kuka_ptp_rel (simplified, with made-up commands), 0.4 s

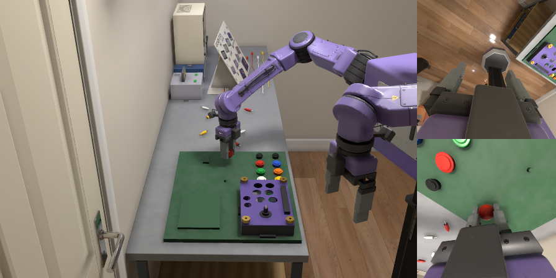R joints 124 85 26 93 -69 -70 -98, 406 -535 63, 0 0 -100, 84 55 0, 32. L joints 163 41 30 111 -17 -93 65, 439 241 392, 0 0 -100, 0 -100 0, 94. Torso joints 825. Base. Camera 939 897 982, -27 -83 -49, -95 32 -2

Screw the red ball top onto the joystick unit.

R: PTP_REL {A1 -2.72, A2 -6.58, A3 4.45, A4 14.40, A5 -3.26, A6 -1.32, A7 -10.29}
R: GRIP(0.0)
L: PTP_REL {A1 -0.06, A2 0.02, A3 -0.01, A4 0.23, A5 -0.24, A6 0.27, A7 0.06}
SET_torso({t1 1.7})
